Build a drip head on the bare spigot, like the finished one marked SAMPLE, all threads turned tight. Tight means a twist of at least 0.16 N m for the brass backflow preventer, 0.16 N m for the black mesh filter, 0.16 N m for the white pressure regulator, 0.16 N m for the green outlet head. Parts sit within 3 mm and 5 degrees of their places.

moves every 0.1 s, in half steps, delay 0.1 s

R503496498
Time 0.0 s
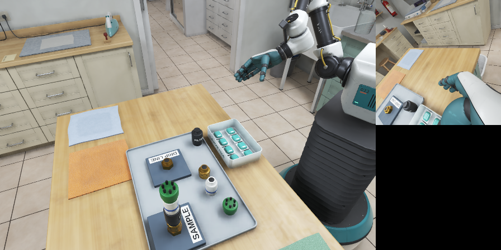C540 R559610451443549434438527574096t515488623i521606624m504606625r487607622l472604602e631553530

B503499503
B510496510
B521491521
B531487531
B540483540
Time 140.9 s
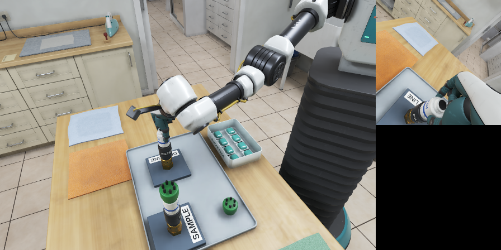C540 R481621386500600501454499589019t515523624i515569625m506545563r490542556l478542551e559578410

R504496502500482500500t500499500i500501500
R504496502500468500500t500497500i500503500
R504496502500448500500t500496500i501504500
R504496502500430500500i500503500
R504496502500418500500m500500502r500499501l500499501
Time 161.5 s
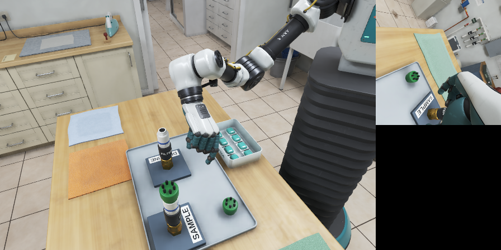C540 R512620360476594476570500429040t515509624i515585625m506543574r490540566l479539559e557602439

R585562432500496500500
R578568437
R561568451
R545562466
R526544481
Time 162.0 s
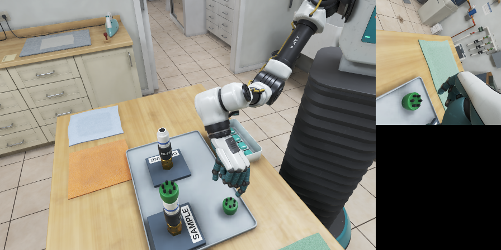C540 R529637346476594476572500430040t515509624i515585625m506543574r490540566l479539559e572610429

R517528489
R508512497
hold
hold
hold
R503506501
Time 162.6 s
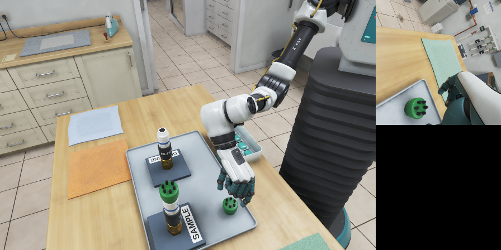C540 R530641345476594476572500430040t515509624i515585625m506543574r490540566l479539559e574611428

R504520502
R503536505
R503542505
R502542503
R504536502
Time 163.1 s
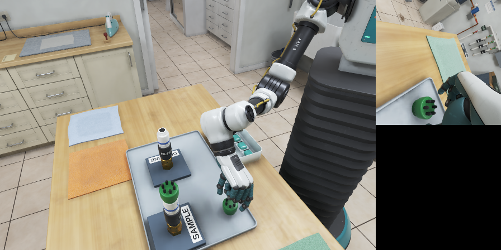C540 R531650345476594476572500430040t515509624i515585625m506543574r490540566l479539559e575613429

R503524501
R503514501
R503504501
hold
hold
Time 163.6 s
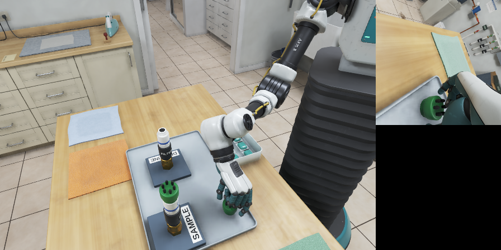C540 R531654345476594476572500430040t515509624i515585625m506543574r490540566l479539559e576613429

hold
hold
hold
R500498500
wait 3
Rt500504500i500495500
hold
Rt500504500i500495500
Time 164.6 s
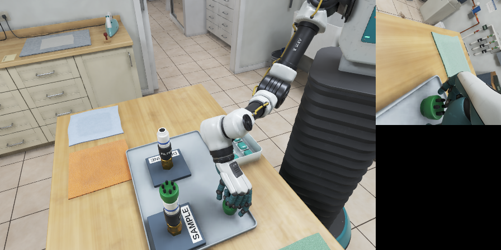C540 R530654345476594476572500430037t515511624i515583625m506543574r490540566l479539559e576613429

R503496501t500504500i500495500
Ri500495500
Rt500503500i500495500
Rt500504500i500495500
Rt500504500i500495500
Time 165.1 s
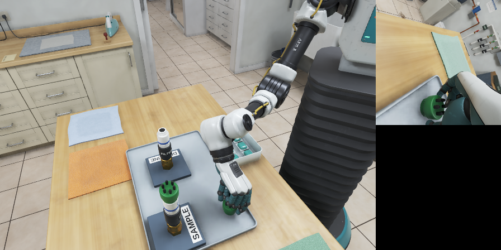C540 R530654345476594476572500430030t515515624i515576625m506543574r490540566l479539559e576613429

Rt500504500i500495500
Rt500501500i500499500
Rt501507499i501493499m500501499r500500498l500500499
Rt501514498i502486497m501500497r500500497l500500497
R503494501t501517497i502482496l501500497
R503478501m500500497r500500497
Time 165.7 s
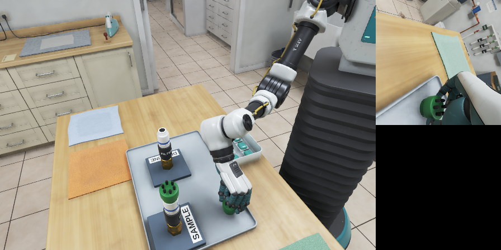C540 R530654345476594476572500430024t515519624i515572625m506543572r490540564l479539558e576613429

R501458502t501518496i502482496m500500497r500500497l501501498
R494424509500498500500m500500497l501500498
R485396517500494500500m500500497r500500497l500500498
R470378527500492500500m500500497l500500498
R458378537500492500500m500500497r500501497l500500498
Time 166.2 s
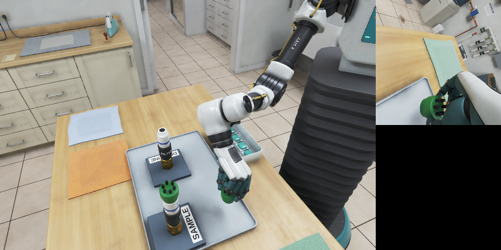C540 R528639347477594475573500432023t515519624i515572625m506543567r490540560l479539554e573611430

R444384549500492500500
R437396558500492500500m500501498r500501498l500501498
R427406564500492500500
R422416570502492499500
R415428575502492499500m500501499r500501499l500501499
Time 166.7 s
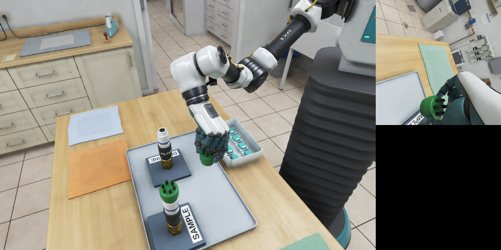C540 R513613360478594473578500437024t515520624i515572625m506544564r490541558l478541552e556599436

R412438577500492500500
R408452579500494500500
R409464581500496500500r500501499
R422484570
R439498557
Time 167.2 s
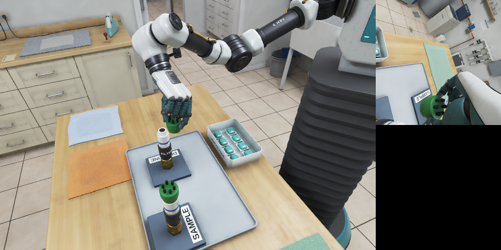C540 R490601379481594472581499441024t515519624i515572625m506545563r490542556l478541551e542582443

R460508538
R479510523
R495508510
R501500504
hold
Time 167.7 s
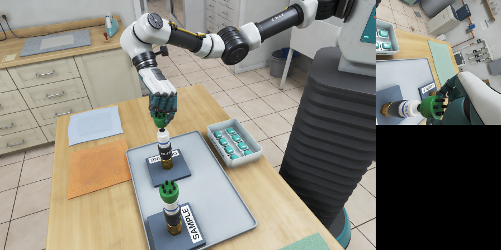C540 R482604386480594472581500441024t515520624i515572625m506545563r490542556l478541551e539576443

hold
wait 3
R504500499
R504506499
R504508499
R504508499
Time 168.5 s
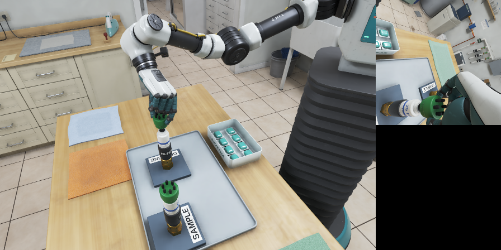C540 R482605386480594473581500441024t515520624i515572625m506545563r490542556l478541551e539576443

R503508498
R503508498
R504508499
R506508501
R504508502
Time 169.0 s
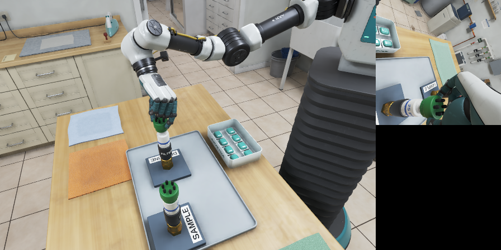C540 R482608385480594473581500441024t515520624i515572625m506545563r490542556l478541551e540577442

R504508502
R506508501
R506508501
R506508501
R504508502
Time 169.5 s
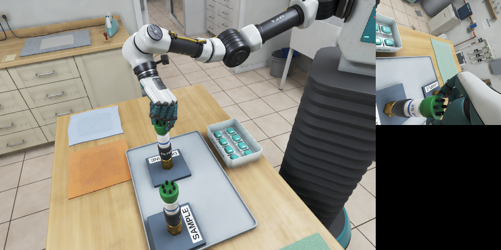C540 R482610386480594472581500441024t515519624i515572625m506545563r490542556l478541551e540578443

R503494501
R503494501
hold
hold
hold
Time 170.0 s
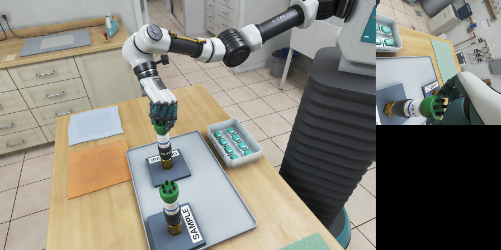C540 R482610386480594472581500441024t515519624i515572625m506545563r490542556l478541551e540578443

hold
R504496499501510502500
R504498499501526502500
R503498501501550502500
R503498501498568501500
R503498498498584501500
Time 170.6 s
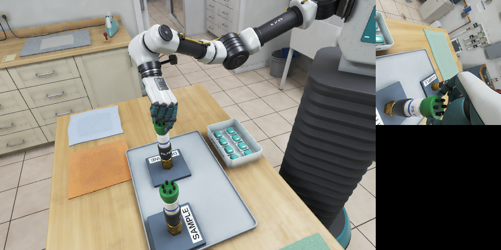C540 R481610385473594480561501421024t515519624i515572625m506545563r490542556l478541551e542586453

R503498498498592501500
R504498495500602500500
R502498496500606500500
R501498494498608501500
R499498496499608503500
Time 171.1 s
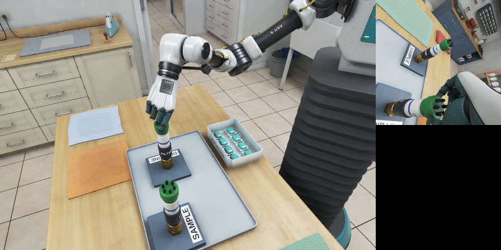C540 R481610386467594503491500400024t515519624i515572625m506545563r490542556l478541551e547596460

R498498497501610502500
R499498498503610501500
R499498498503612501500
R497498499503612501500
R498496501503610501500
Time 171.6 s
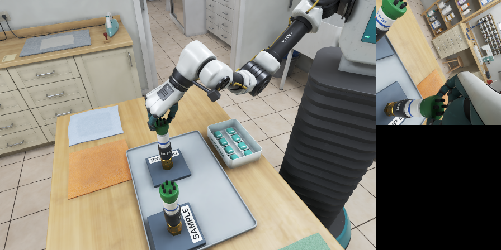C540 R481611386482594528415500447024t515519624i515572625m506545563r490542556l478541551e559603436

R499496503501608502500
R499496503501598502500t503518497r499501500
R501496502503582501500
R501496502503570501500
R502496503501554502500
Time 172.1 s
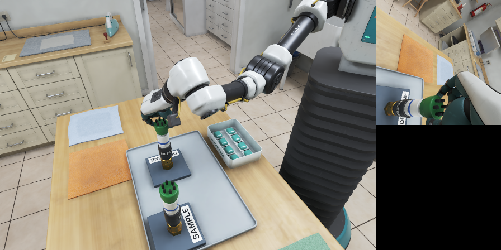C540 R481611386510594532405500530025t516519624i515572625m506545563r490543556l478541551e560584412

R502496503500528500500
R504496502500510500500
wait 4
R504498502
hold
hold
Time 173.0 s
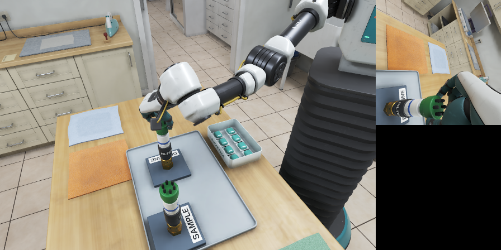C540 R481611386514594531409500542025t516519624i515572625m506545563r490543556l478541551e559579410

hold
R506498501500498500500t500509498i500491498
R506498501500494500500t499500500i500499500
R506498501500482500500t500498500i500502500
R506496501500468500500t500496500i501504500
R508496502496450501500t500493500i501508500m500499503r500499502l500499501
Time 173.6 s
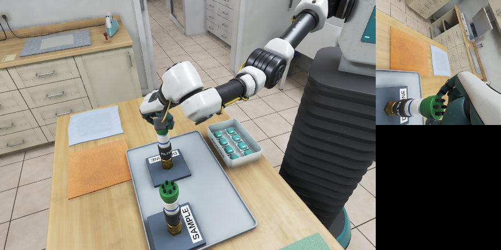C540 R481611386512594532406500535027t516517624i515574626m506545563r490543556l478541551e560581411

R508496502494436502500i500508500m500499506r500498504l501497503
R508496505491426501500t500497500i500505500m500498507r500499503l501498505
R507496503490414499500i499501500m500499507r500499506
R505494504486402497500t500501500m500500505
R505494504484396494500r500499505l500500502
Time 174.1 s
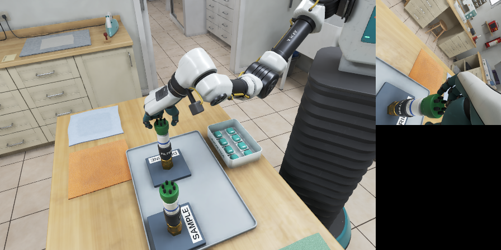C540 R482611386491596526405500468036t516512624i515581626m506543572r490541563l479539556e561601430

R505494504485400491500m500500502r500500502
R505494504485406488500m500500501r500500502l500500502
R504494502487408484500
R501494502489406483500l501500502
R498494501492406481500t499500500
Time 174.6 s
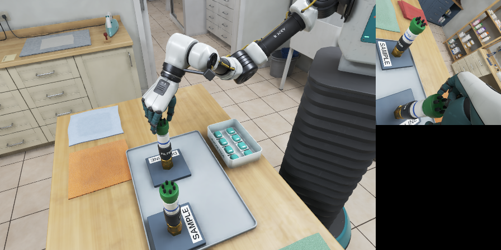C540 R482611386488599506460501408035t516512624i515581626m506543574r490541566l478539558e548597454

R498494501494408480500
R500494500498418482500
R500494500500428488500
R503494498499440491500
R504494499499464496500
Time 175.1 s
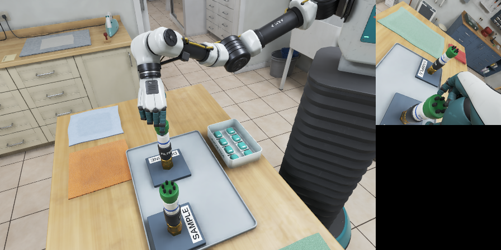C540 R481611386498600500521501402035t515512624i515581626m506543574r490541566l479539559e542585447

hold
hold
hold
Rt500502500i500498500
R504496499500502500500t500505500i500495500
